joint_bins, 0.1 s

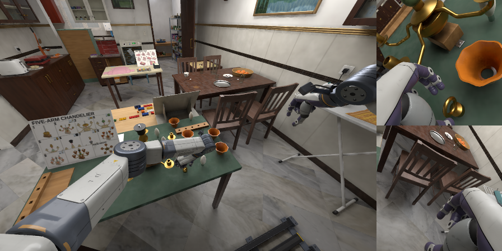R joints 100 80 -82 110 70 -74 41, 541 -418 1179, 9 -2 -100, 98 -17 9, 26, tips 15 18 124, 15 76 125, 7 43 74, -10 40 66, -21 39 59. L joints 69 -3 -97 60 59 -108 155, 545 19 848, 0 0 -100, -2 -100 0, 48, tips 15 -16 124, 24 -79 125, 6 -78 126, -10 -40 66, -22 -39 60. Torso joints 756. Base. Head 0 40. Camera 135 0 1478, 77 0 -64, 0 -100 0

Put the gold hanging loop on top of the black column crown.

128 128 128 128 128 128 128 71 128 128 128 128 128 128 128 128 128 128 128 128 128 128 128 124 125 127 121 126 132 126 128 128 128 128 128 128 128 128 128 128 128 128 128 128 128 128 128 128 128 128 128 128
